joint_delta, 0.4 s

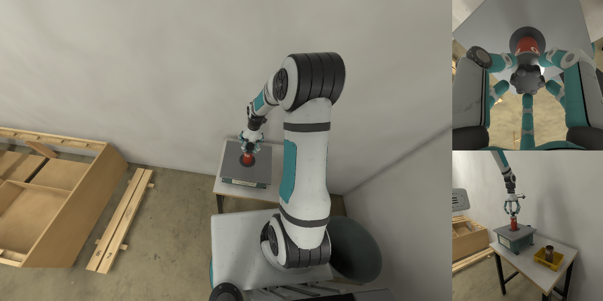R joints 0 34 111 0 36 -168, 556 -2 306, 0 0 -100, -98 21 0, 59, tips 0 -37 146, 35 -12 146, 22 30 147, -22 31 147, -36 -12 147. Torso joints 866. Base. Camera 14 180 1061, 57 -5 -82, -9 -100 0

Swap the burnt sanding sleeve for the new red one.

R500500500499501493498t500501500i498500500m499497500r502497500l503500500
